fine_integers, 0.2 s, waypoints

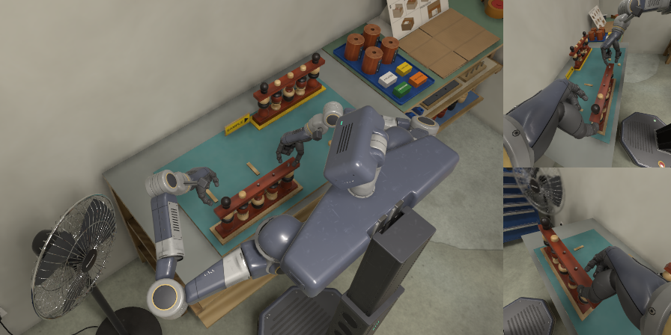R 393 -139 244, -21 35 -91, 86 51 0, 19, tips 15 23 124, 15 71 126, 7 43 74, -10 41 66, -22 39 59. L 405 177 355, -33 -24 -91, -57 82 -1, 35, tips 15 -13 124, 15 -82 125, 6 -43 74, -10 -40 66, -21 -39 60. Base. Camera -275 629 1650, 43 -38 -82, -66 -75 1
39274,-13918,24363,-13612,-24049,-2947,1886,1519,2327,12427,1545,7098,12581,665,4326,7442,-972,4065,6629,-2160,3920,5935,40489,17653,35490,8210,-26103,1833,3484,1479,-1256,12414,1469,-8152,12543,644,-4328,7427,-958,-4044,6619,-2099,-3949,5990,0,0,0

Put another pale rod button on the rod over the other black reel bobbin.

39268,-13869,24365,-13611,-24055,-2927,1850,1509,2339,12427,1542,7088,12577,663,4333,7460,-978,4034,6594,-2142,3931,5937,40464,17668,35477,8220,-26104,1849,3489,1489,-1176,12417,1471,-8169,12544,645,-4329,7437,-961,-4035,6590,-2080,-3951,6000,20,2,-413
